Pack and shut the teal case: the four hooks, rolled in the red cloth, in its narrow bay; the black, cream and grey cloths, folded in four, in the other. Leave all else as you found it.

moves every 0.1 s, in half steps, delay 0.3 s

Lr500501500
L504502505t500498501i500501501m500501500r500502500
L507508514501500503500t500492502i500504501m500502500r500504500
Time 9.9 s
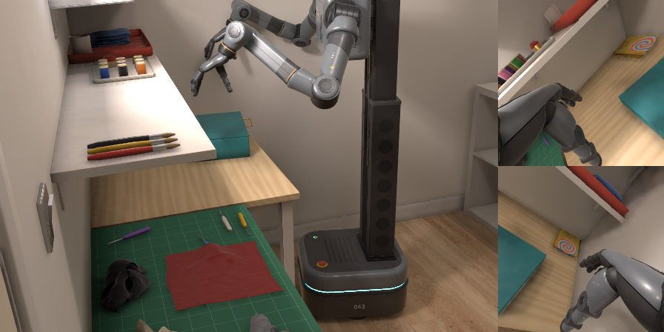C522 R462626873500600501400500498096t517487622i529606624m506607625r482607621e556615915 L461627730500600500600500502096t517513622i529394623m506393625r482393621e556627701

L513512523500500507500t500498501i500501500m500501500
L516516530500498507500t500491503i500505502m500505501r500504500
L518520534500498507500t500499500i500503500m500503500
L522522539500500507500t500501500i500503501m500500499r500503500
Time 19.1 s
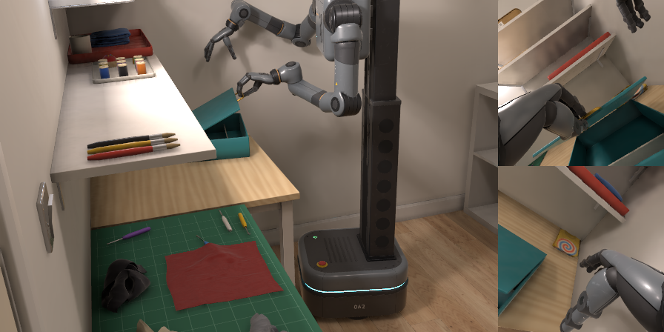C522 R462626873500600501400500498096t517487622i529606624m506607625r482607621e556615915 L485653807435576493575565509000t517458622i524444624m506443624r486440620e579647736

L481460497499500509500
L476458496499500512500
L474458495498500513500e469498499
L470456494498500513500e465496498
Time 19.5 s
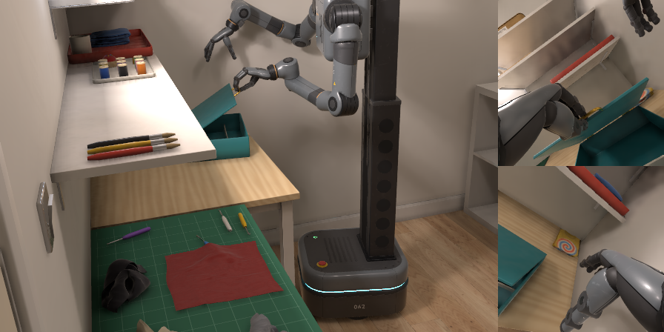C522 R462626873500600501400500498096t517487622i529606624m506607625r482607621e556615915 L481646807432573492573568508000t517458622i524444624m506443624r486440620e577647737

L466454494498500513500t500492497i500506498m500502499r500502499
L463452494498500513500
L458452494499500516500
L454454493499500516500
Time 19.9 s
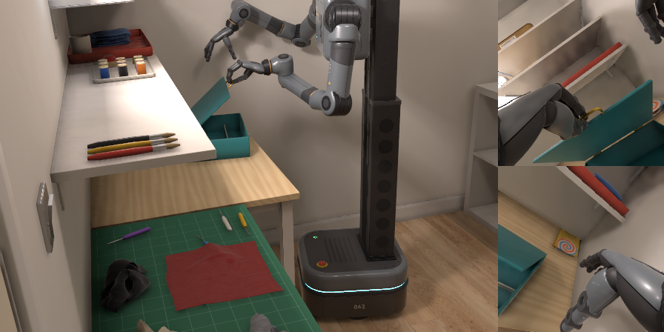C522 R462626873500600501400500498096t517487622i529606624m506607625r482607621e556615915 L474638806426567491566574508000t517458622i524445624m506444624r486441620e571647737

L451456494499500516500
L448458494499500516500
L445460492499500516500
L442464493499500516500
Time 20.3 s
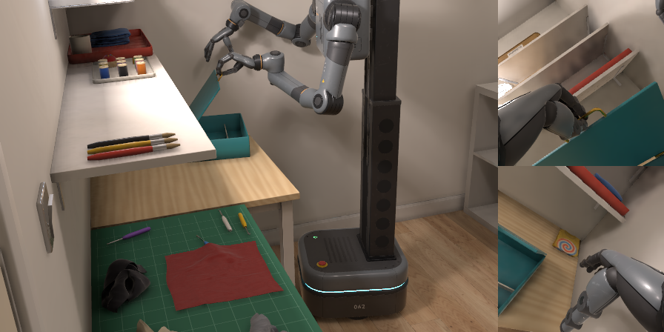C522 R462626873500600501400500498096t517487622i529606624m506607625r482607621e556615915 L463628805420559491558581506000t516457622i524445624m506444624r486441620e563646737

L442466493499500516500e450480495
L442470493499500516500t502492497
L440474493497500515500i500504499
L440478493498500513500
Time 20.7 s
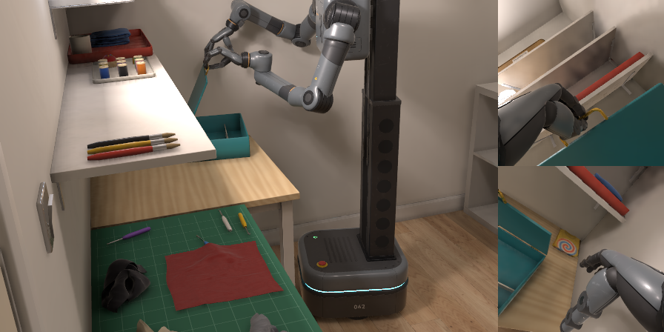C522 R462626873500600501400500498096t517487622i529606624m506607625r482607621e556615915 L450621803414549490549587506000t516458622i524446624m506445624r486442620e554643738

L442482493500500514500r500499501
L442486493500500514500i500504498
L444490494498500513500
L448494494498500511500r500501500
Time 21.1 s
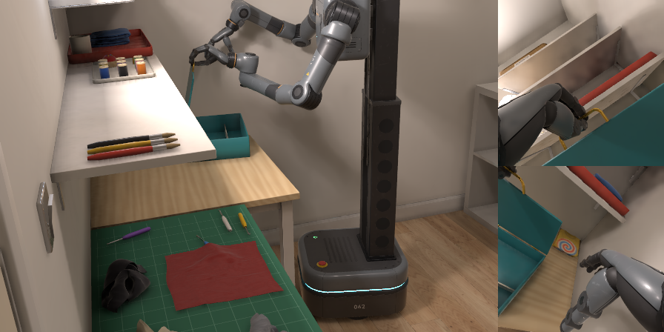C522 R462626873500600501400500498096t517487622i529606624m506607625r482607621e556615915 L436616802409540489540592505000t516458622i524446624m506445623r486442620e544639738

L451496494498502511500i500503499m500501500
L456498494499502509500i500504499
L458500494499500509500
L462502496499500509500
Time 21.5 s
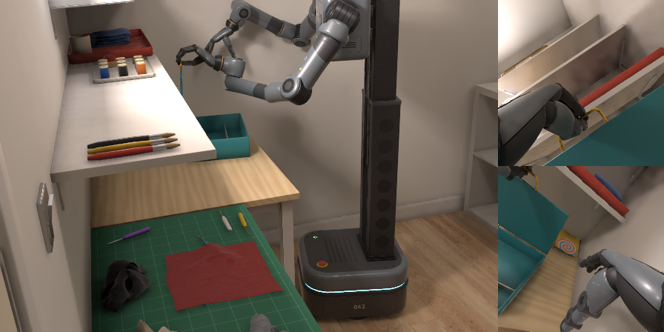C522 R462626873500600501400500498096t517487622i529606624m506607625r482607621e556615915 L424614800406531488531595503000t517457622i524447623m506445623r486441621e535633738

L468504498500500507500
L475504498499500504500
L481502497499500504500t502492497
L488504497t502492497r500501500
